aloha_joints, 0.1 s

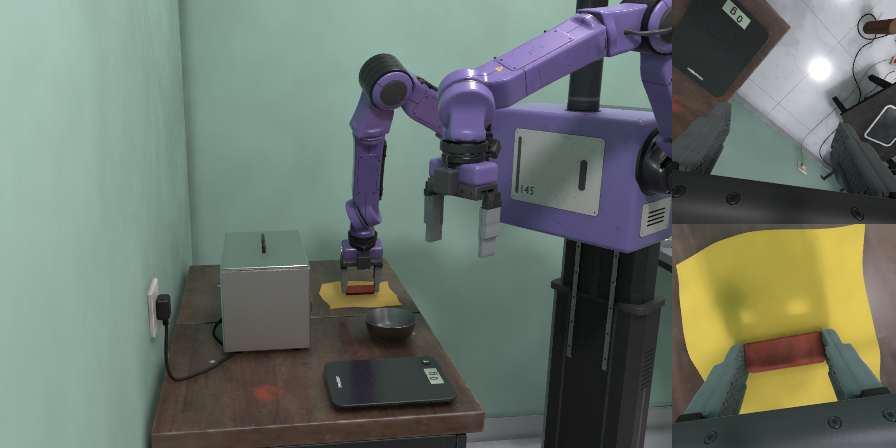R joints 122 2 -32 133 -75 13 -9, 235 -450 28, -15 -22 -96, -83 56 0, 69. L joints 152 -4 19 87 16 -77 43, 525 101 321, 0 0 -100, 0 100 0, 94. Torso joints 755. Base. Camera 1327 778 622, -62 -74 -26, -77 64 0
[2.655, -0.076, 0.338, 1.518, 0.280, -1.349, 0.757, 1.00, 2.128, 0.041, -0.554, 2.324, -1.311, 0.222, -0.156, 0.74, 0.755, 0.000, 0.000, 0.000]

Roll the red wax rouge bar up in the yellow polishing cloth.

[2.657, -0.078, 0.339, 1.520, 0.280, -1.348, 0.759, 1.00, 2.209, 0.278, -0.710, 2.302, -1.576, 0.488, -0.308, 0.67, 0.756, 0.000, 0.000, 0.000]
